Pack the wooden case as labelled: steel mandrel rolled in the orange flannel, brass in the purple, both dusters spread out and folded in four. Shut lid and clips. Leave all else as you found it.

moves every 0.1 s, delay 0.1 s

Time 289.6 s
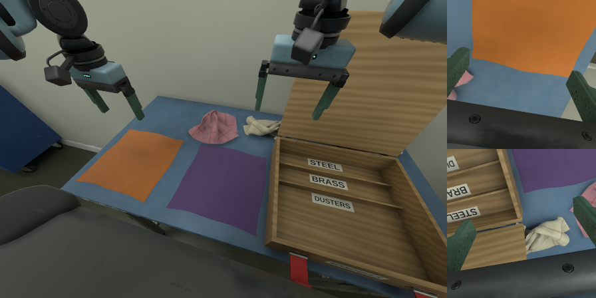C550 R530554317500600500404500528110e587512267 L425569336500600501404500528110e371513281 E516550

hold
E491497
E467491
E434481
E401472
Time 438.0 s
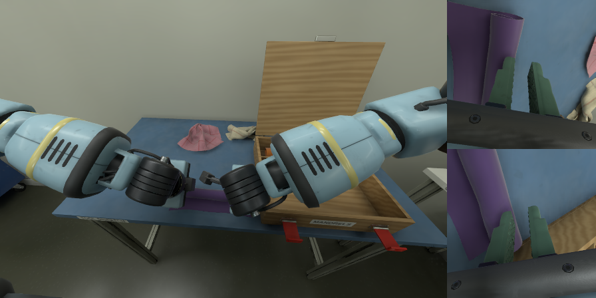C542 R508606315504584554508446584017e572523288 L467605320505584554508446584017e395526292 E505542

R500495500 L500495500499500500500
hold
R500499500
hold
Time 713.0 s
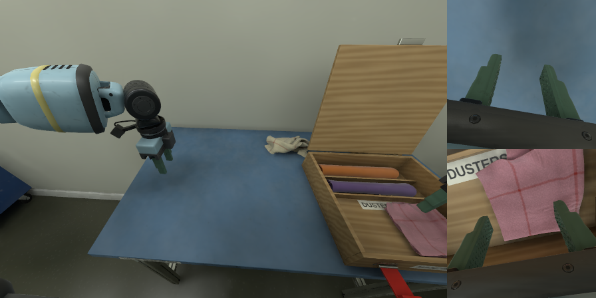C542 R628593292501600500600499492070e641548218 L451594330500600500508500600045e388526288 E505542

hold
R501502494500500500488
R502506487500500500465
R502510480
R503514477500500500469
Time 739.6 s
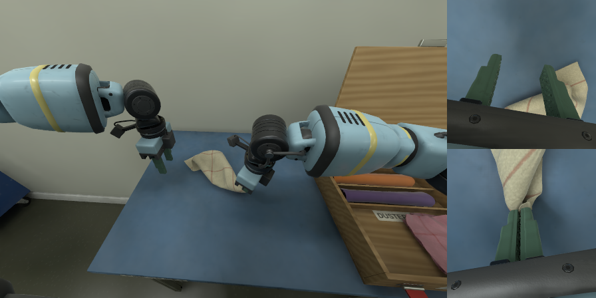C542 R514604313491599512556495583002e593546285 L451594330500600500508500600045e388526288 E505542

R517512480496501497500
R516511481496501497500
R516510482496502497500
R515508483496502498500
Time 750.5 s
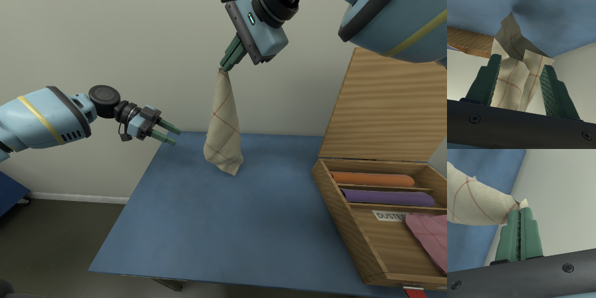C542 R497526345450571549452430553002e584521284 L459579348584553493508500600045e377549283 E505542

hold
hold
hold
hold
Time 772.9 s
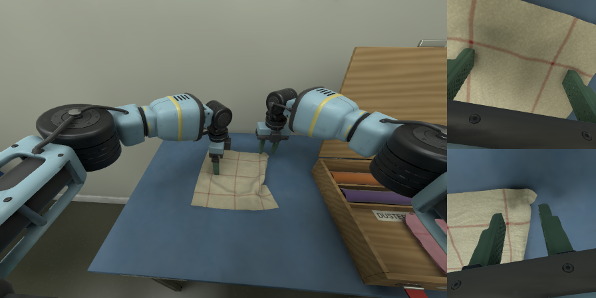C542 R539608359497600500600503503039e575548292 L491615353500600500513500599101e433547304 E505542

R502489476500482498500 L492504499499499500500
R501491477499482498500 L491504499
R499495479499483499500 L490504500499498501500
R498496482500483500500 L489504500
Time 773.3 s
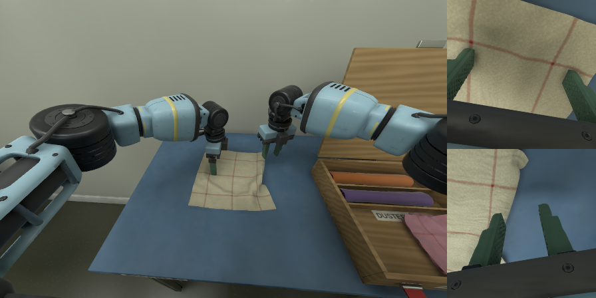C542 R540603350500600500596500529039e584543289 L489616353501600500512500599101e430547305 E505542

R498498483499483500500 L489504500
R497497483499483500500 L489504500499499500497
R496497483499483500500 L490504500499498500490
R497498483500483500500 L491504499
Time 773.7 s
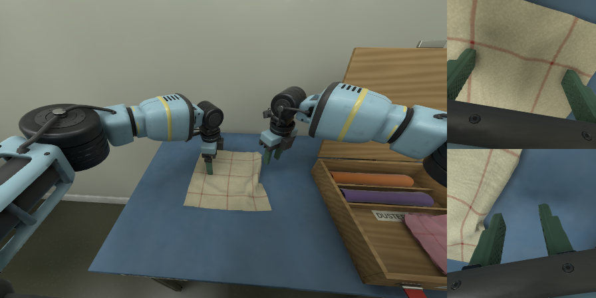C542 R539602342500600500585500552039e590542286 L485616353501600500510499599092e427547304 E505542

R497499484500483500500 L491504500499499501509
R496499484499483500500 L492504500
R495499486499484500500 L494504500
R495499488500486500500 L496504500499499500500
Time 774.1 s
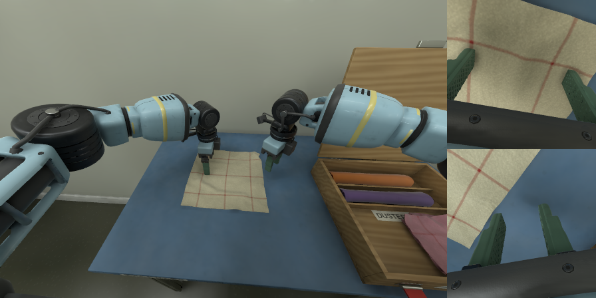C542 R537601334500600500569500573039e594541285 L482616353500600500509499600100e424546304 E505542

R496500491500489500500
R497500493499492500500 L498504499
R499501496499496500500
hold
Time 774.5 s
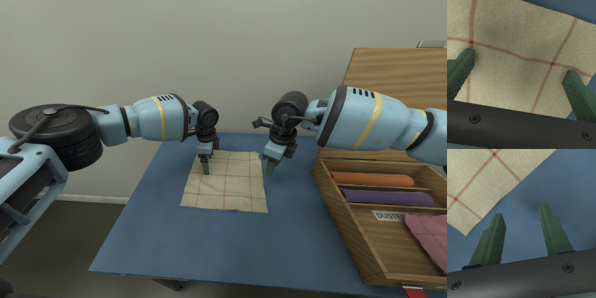C542 R536601330500600500557500582039e596541284 L481616353501600500508499600100e424546304 E505542

hold
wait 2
R498500504500497500500 L498500499499500501497
R496501508500494500500 L498496499499500501504
R494502513500492500500 L500491500500500500509
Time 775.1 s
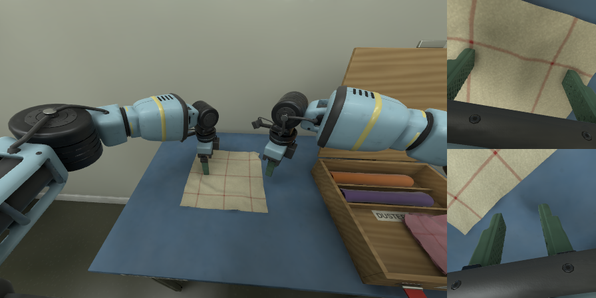C542 R536601331500600500556500583039e595541284 L481615353500600500508500600097e423546304 E505542

R492502519500489500500 L500488501500500500486
R488504526500486500500 L497488504
R485508532500483500500 L495490510500500500469
R483511537500482500500 L492493515
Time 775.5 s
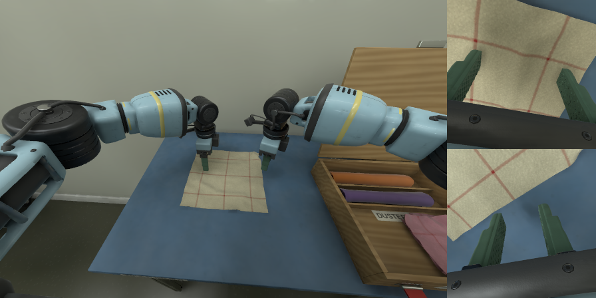C542 R532602339500600500542500591039e588543288 L481611353500600500508500600080e423544304 E505542

R484512538501482500500 L491496519500500500480
R486513535501484500500 L492500520
R490512530501488500500 L495503519500500500490
R494512521501492500500 L498506513
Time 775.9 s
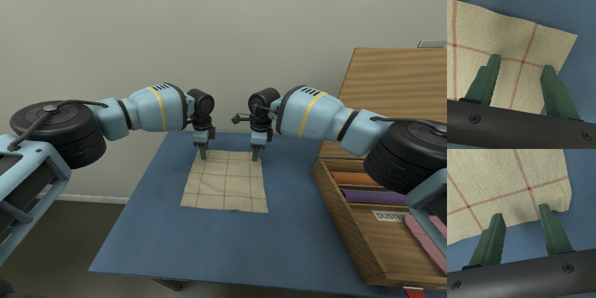C542 R525608356500600499514501599039e565549293 L477609362500600500508500600040e428546304 E505542

R497511513501495500500 L499507508
R499509506 L500506504
R499506502 L500505501
L500504500
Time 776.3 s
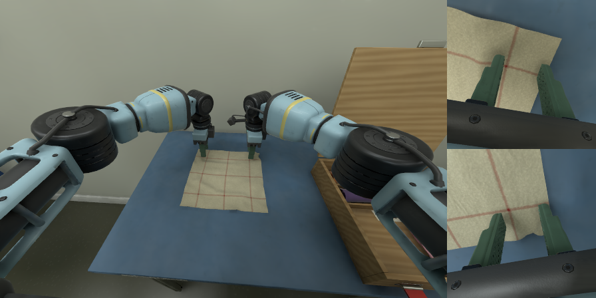C542 R524612361500600500508500600039e559551293 L477612365500600500508500600039e431548304 E505542

hold
hold
hold
R501504500 L501503500
R502508500 L501506500e502499500
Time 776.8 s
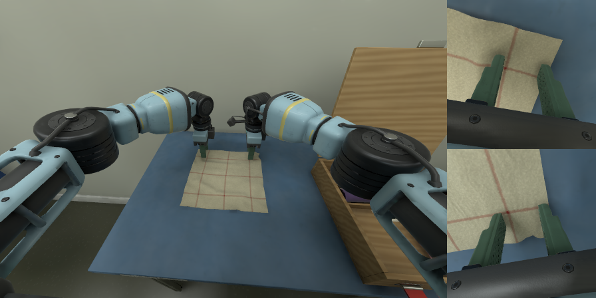C542 R523613361500600500508500600039e559552293 L477613365500600500508500600039e431549304 E505542

R501510499 L500508500
R500508499 L500506500
R500505500 L500506500
R500504500 L500504500
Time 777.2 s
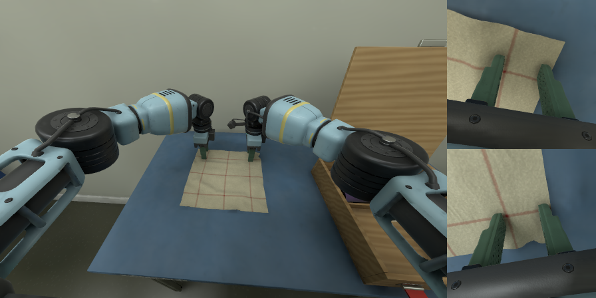C542 R524616361500600500508500600039e559553293 L477615365500600500508500600039e431549304 E505542

R500503500 L500505500
R500503500500500500490 L499505500500500500490
L499505499
R500504498499500500490 L500505498499500500490
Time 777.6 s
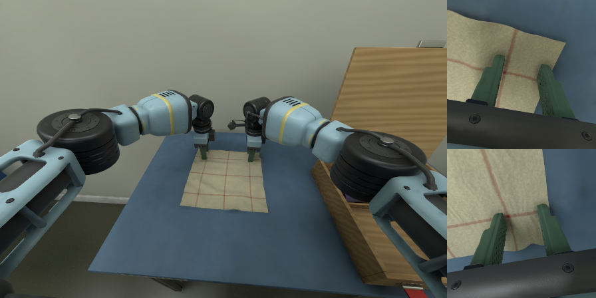C542 R524616361500600501508499600029e559554294 L477615366500600501508499600035e431549305 E505542

R500504496 L500505496499500500490
R500504495499500500490 L499505494499500500490
R500504494 L499505493499500500490
R500504494500500500495 L499505493499500500492
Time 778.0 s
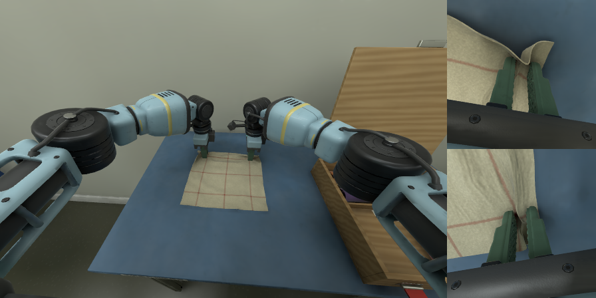C542 R524616360500600500508500600010e561554293 L477615364500600501508499600015e429549305 E505542

R500504494500500500495 L499505494499500501495
R500504495 L499505495
L499505496
R501504498
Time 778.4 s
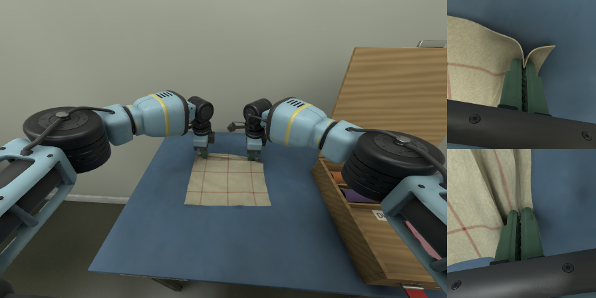C542 R523616358499600501508499600002e565553293 L477615362500600501508499600003e427548304 E505542

hold
hold
R500504499
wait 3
R501502499 L499503498
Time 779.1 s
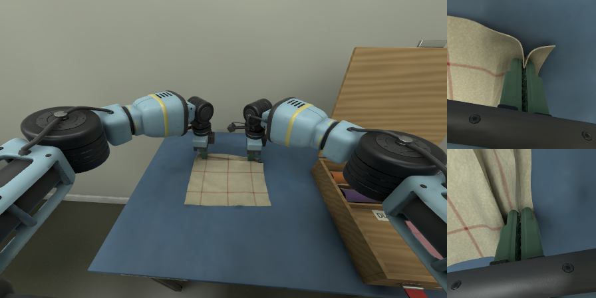C542 R523616357500600501508499600002e565553293 L477615362500600501508499600003e427548304 E505542

R501500499 L499501498
R501495500 L499496500499500500500
R500490500 L499491500
R500483500502498500500 L499483497503498500500
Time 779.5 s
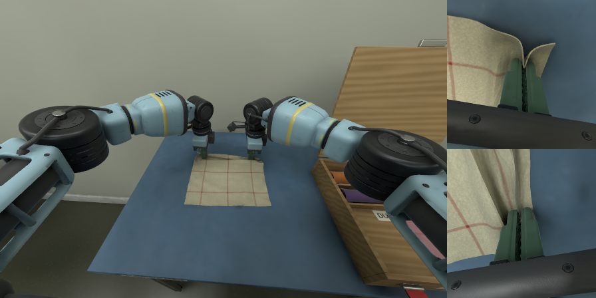C542 R523614357500600500508500600002e566552293 L477613361500600500508500600002e426547304 E505542

R500479499505496500500 L499478494506497500500
R500476497507496499500e518481497 L499476490507497499500e480478495
R499477494508497499500e519479496 L500477486507497499500
R500478489509498500500e524482495 L499478483509497500500
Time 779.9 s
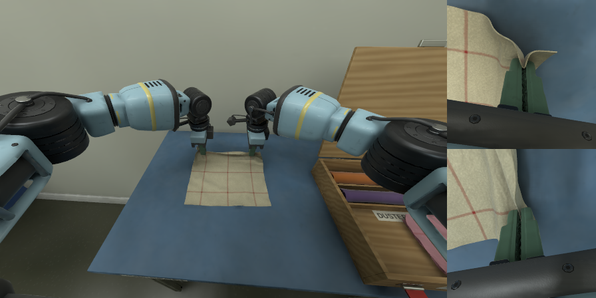C542 R523604355500599510503490599002e573544292 L476604357501599510503490599002e418538302 E505542

R500481484510499500500 L499480480510499500500
R500485479511500500500 L500484478511500500500
R499490475511500500500 L500489477511500500500
R499496474512500499500 L500495475512500499500
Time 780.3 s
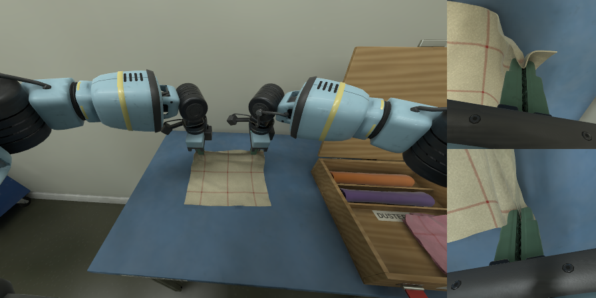C542 R523597346500596526502474596002e585538288 L476597347500596527502473596002e408531299 E505542

R499499474513500499500 L499499474513500500500
R499501474512500500500 L499501474512500500500
R500503475512500500500 L500502475512500500500
R500507476512500499500 L500506475512500500500e495495497
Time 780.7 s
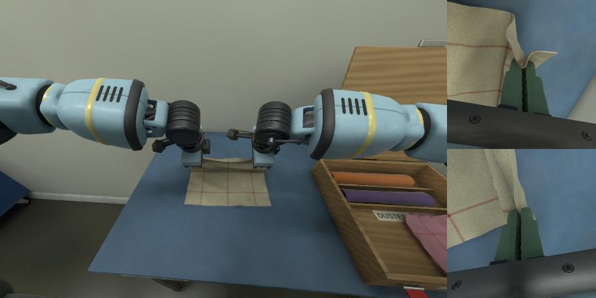C542 R523597336501591543502457590002e591536285 L476596338501591542502458591002e403528296 E505542

R499511476511500499500 L500511476511500500500
R500515478511500499500 L499514478510500500500
R500516481510500500500 L499516480510500500500
R499516483509500500500 L500516483510500500500
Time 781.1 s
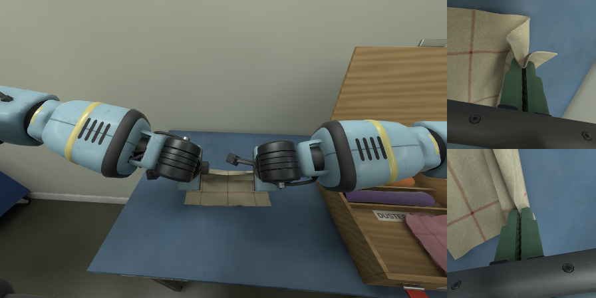C542 R523602326501582558502442582002e595538284 L475601327501582557502443582002e403528296 E505542

R499516485508500499500 L500516485508500500500
R499516487507500499500 L500515487507500500500
R500514490507500500500 L500514489506500500500
R500512492505500500500 L500512492505500500500
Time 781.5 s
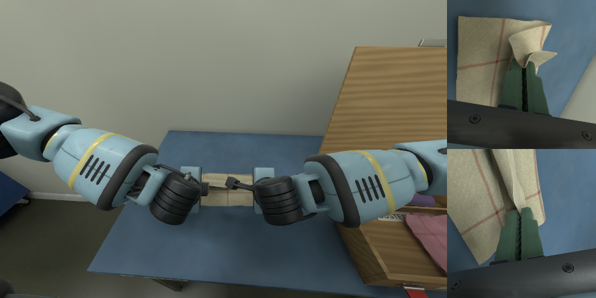C542 R522609320502573568502432573002e594545285 L475608321502574568502432574002e407535299 E505542

R500510494503500500500 L500510494503500500500
R500507496e497503501 L499508497502500500500e505504502
R500505498501500499500e499501501 L499505498
Re499501501 L500502499501500500500
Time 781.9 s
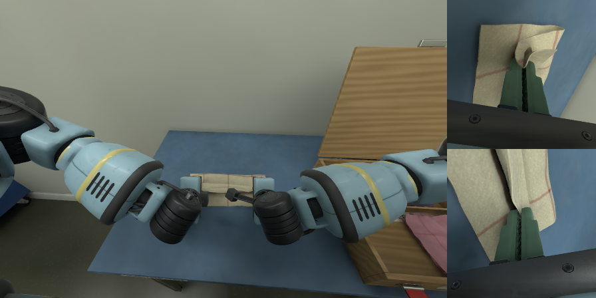C542 R522612318501571570502430571002e593548285 L475612319502571570502430571002e409538300 E505542

R501502500500500500500
hold
hold
hold
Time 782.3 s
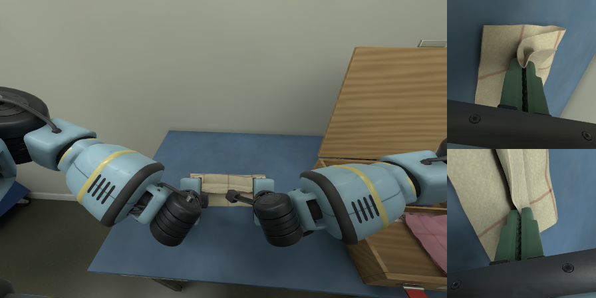C542 R522613318502571570502430571002e593548285 L475612319502571571502429571002e409538300 E505542

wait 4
R500499501500500500510 L499499501500500500510
R500498502500500500519 L499498503500500500520
R500497503 L500497503
R500498503500500500505 L501497503
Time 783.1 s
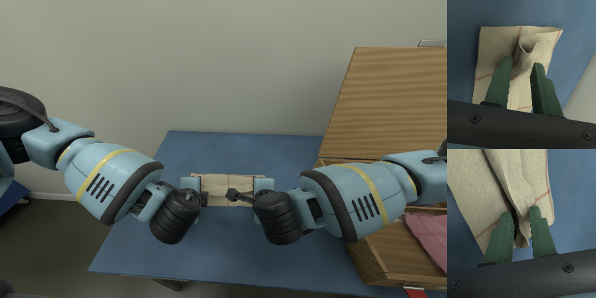C542 R522612319502571570502430571021e593547285 L475611320502571571502429571022e409537300 E505542

R500498502 L500497503
R500498502 L500498502
L500499501
L500500500500500500503
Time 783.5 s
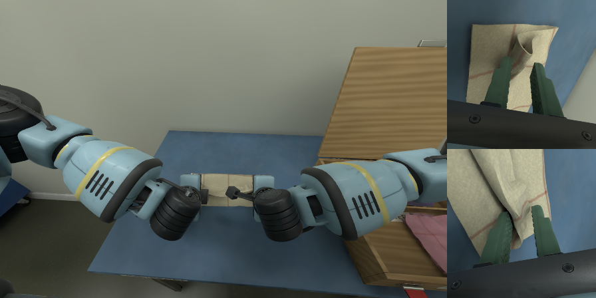C542 R522611320502571570502429571024e593547285 L475611321502571571502429571022e408537300 E505542

hold
L500500500
hold
hold
R500498496 L500498497
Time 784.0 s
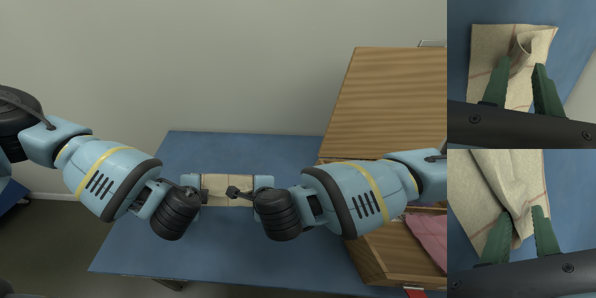C542 R522611320502571571502429571024e593547285 L475611321502571571502429571025e408537300 E505542

R500496492 L499496493
R499493490 L500493489
R499491490499500500500 L500491489499500500497
R499490492495500500500 L501490493495500500500
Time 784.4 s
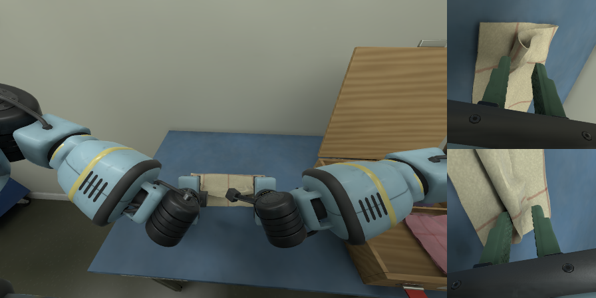C542 R522609316501571570502430571024e594546285 L475608317502571571502429571025e408536300 E505542

R499490497491500500496e502485498 L502490496491500501494
R497491501487500500500 L503489501487500501500
R496491503484501500497 L504490503484500500500e492484493
R496494504483501501500 L504494505483500500500
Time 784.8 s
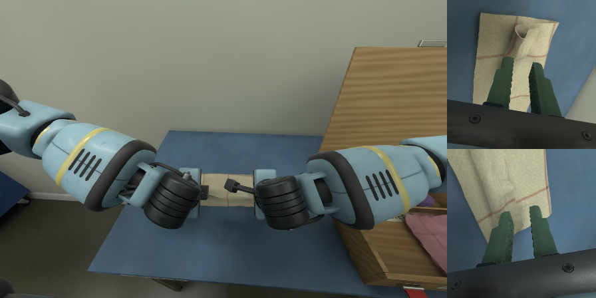C542 R521605315502581559502441581017e594541284 L476604316501581559502441581019e406531298 E505542

R497497505483500501500 L503497506483500500496
R499500509483500501500 L502500509483500500500
R499502512483500501497e495499502 L501502512483500500500
R500503514483500501500e493499503 L500503514483500500500
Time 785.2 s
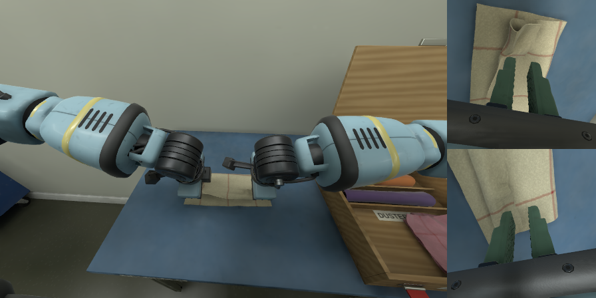C542 R520604319501594533502467594014e593539285 L477603320501594533502467594015e403529297 E505542

R501503515483500500500 L500503516484500500497
R501505515483500500500 L500505515484500501500
R500504515484500501500 L500504514484500501500
R500506512485500501500 L500506512485500500500
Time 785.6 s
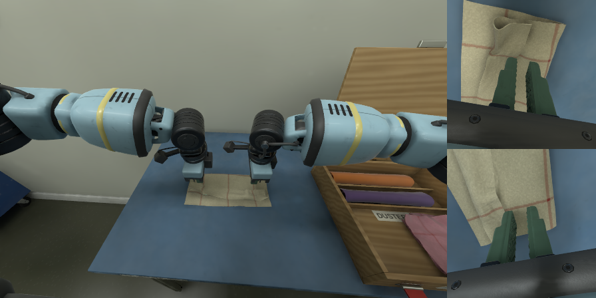C542 R521606326500600509502491600014e588541287 L477605327500600509502491600012e406533299 E505542

R500508509487500501497 L500508510487500500500
R500508507491500500497 L500509507490500500500
R500507504494500500497 L500507505493500500500
R500504502497500500500 L500504502496500500500
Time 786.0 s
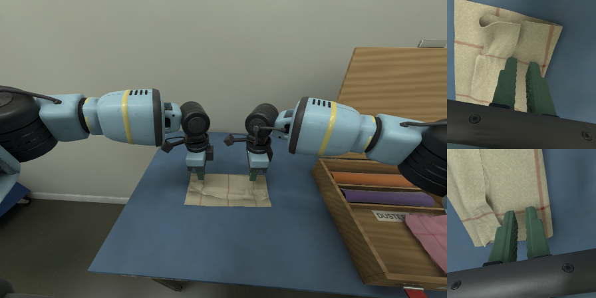C542 R520609329500600494502506600011e584545289 L477608330500600494503506600012e409537300 E505542

hold
R501500500500500500500
hold
R500500500
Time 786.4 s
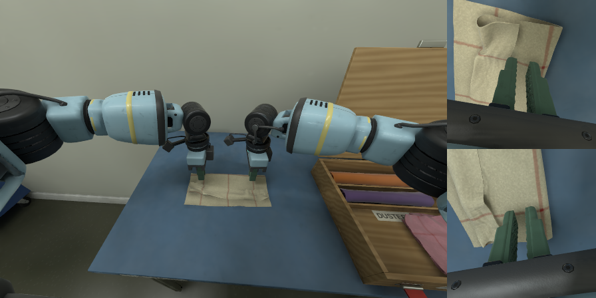C542 R521610329499600492502508600011e583546289 L477608330500600492503508600012e410539301 E505542

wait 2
R500504498 L500505501
R500509497 L500509503
R500511498 L500511502
R500509499 L500509501
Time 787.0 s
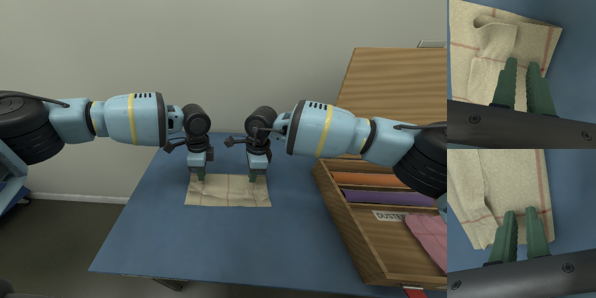C542 R521612328499600492502508600011e583547289 L477610331500600492503508600012e410540301 E505542

R500507500 L500509500
R500506500 L500508500
R500506500 L500507500e503500501
R500505500 L500505500
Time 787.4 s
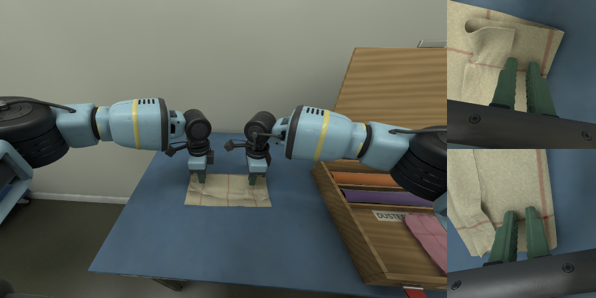C542 R521615328499600492502508600011e583549289 L477614331500600492503508600012e411542301 E505542

R500503500
R500503500500500499509 L499502500501500500508
R500503498501500499500 L499502499
R500503496502500500517 L500502496502500500514
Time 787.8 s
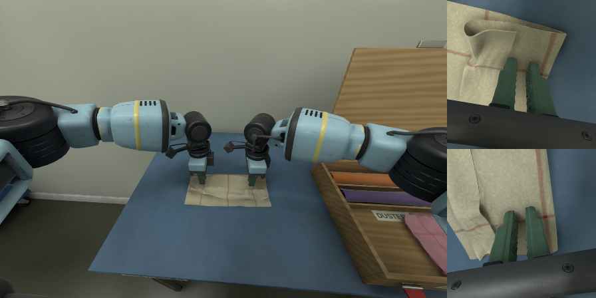C542 R520616328500600492502508600013e583549290 L477615331500600492503508600016e411542302 E505542

R501503495502500500500 L500502495502500500500
R501503495501500500510 L500502495502500500510
R500503494501500500500 L499502494
R500503494501500500510 L499502494500500500510
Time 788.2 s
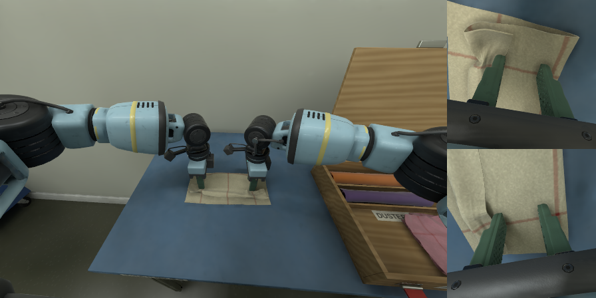C542 R520616326500600496502504600040e584548289 L477615329500600496503504600040e410541301 E505542

R500503493 L500502493500500500500
R501503494499500500510 L500502494500500501510
R501502493 L500502494500500501500
R501503494499500500510 L500502494500500500510
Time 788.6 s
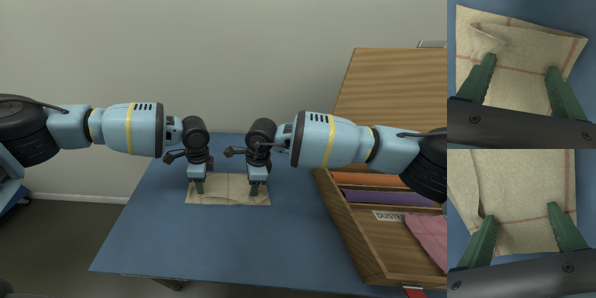C542 R520616324499600498502502600060e586548289 L477615327500600497503503600060e409541301 E505542

R500503494 L499502493
R501503494500500499510 L499502494500500500510
R501503493 L500502494
R501503494499500500511 L500502494499500500511
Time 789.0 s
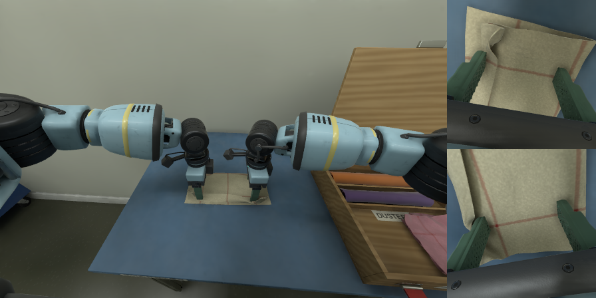C542 R520616322500600498502502600080e587548288 L477615324500600498503502600080e407540300 E505542

R500502493 L500501494499500500500
R500502493499501500510 L499502494499500500510
R500502493 L500502494
R501502494499500500507 L500502494499500500507
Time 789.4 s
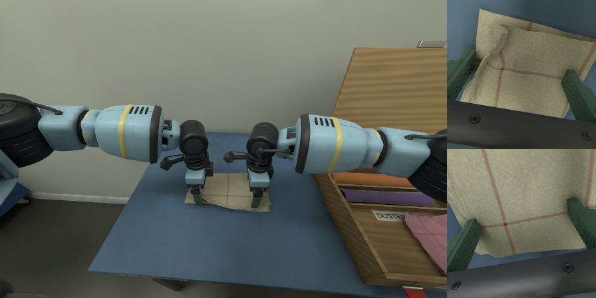C542 R520616319500600499503501600101e589548288 L477615321500600498503502600101e406540300 E505542

R501502494 L500501494
R500502495 L499502495
hold
L500501498
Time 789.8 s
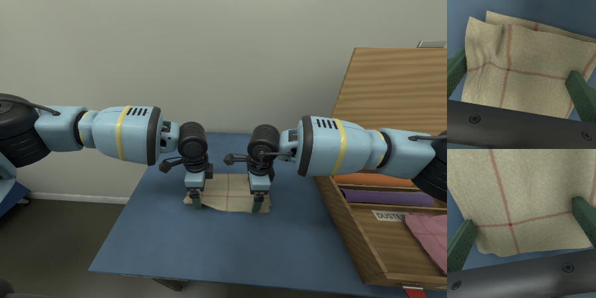C542 R520616317499600499502501600108e589548287 L477615320500600498503502600108e406540300 E505542

hold
R501502499
hold
L499501499
R500500499 L499500498
R500497499 L500497497
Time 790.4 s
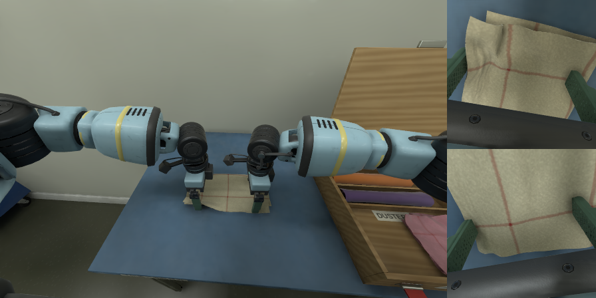C542 R520616317499600499502501600108e589548287 L477615319500600498503502600108e406540300 E505542

R500494499499500500495 L500493496
R501490500 L500490496500500500500e500491499
R501488500500502500495e499489500 L500488497501500500492
R500486500501506500500e500487499 L499486499501500500495
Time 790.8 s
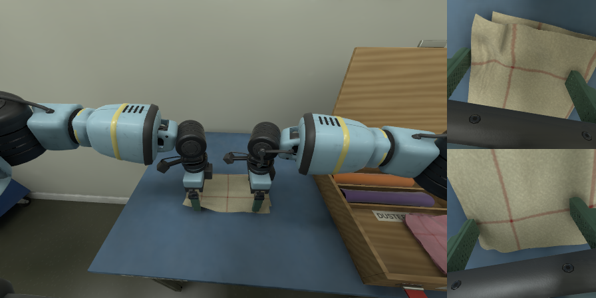C542 R520613316499600498502502600102e590546287 L477612317500600498503502600107e405537299 E505542

R499485501501510500500 L498485501501500500493
R500491500501509499500 L497490501501500500500
R500492501501506500500 L498492502
hold
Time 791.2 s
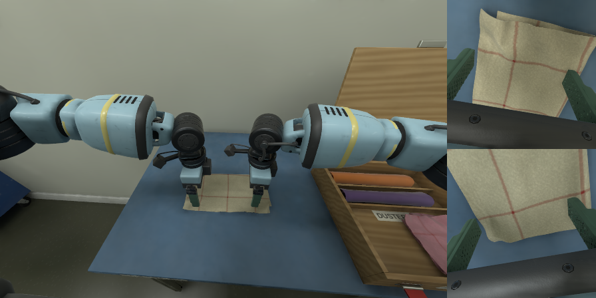C542 R520608316500600499514501599099e590542287 L476607317500600499503501600100e404534298 E505542

R500499500500501500497
R500500500
hold
hold
